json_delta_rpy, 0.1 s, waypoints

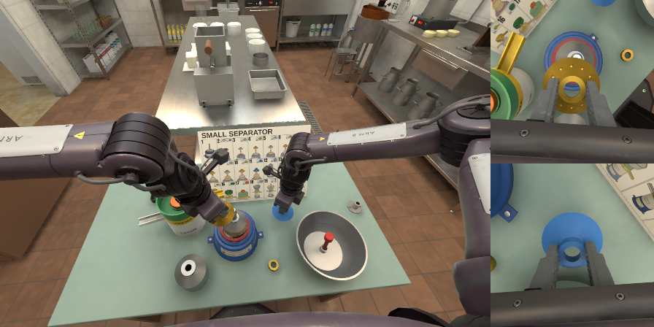R 460 -176 93, 0 0 -100, 79 -62 0, 30. L 382 39 268, 20 -27 -94, -81 -59 0, 31. Base. Camera 134 -8 717, 66 -6 -75, -9 -100 0

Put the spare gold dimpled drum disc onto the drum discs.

{"right": {"position": {"x": 0.2, "y": -0.3, "z": 0.0}, "rotation": {"roll": 0.0, "pitch": -0.2, "yaw": 0.0}, "grip": 0.00}, "left": {"position": {"x": 17.1, "y": -32.3, "z": -7.8}, "rotation": {"roll": -0.1, "pitch": 0.1, "yaw": -6.6}, "grip": 0.19}, "base": {"forward": 0.0, "left": 0.2, "turn_left": 0.0}}
